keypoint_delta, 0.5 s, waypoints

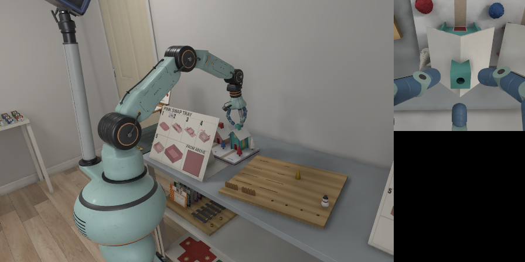R 168 537 1385, 8 99 7, -20 -5 98, 45, tips 0 -32 147, 27 16 146, -25 14 146. Base. Camera 701, -4 38 93, 99 10 0

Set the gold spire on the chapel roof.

R536483439498500493498501502t500500500i500500500m498501501 B500500500
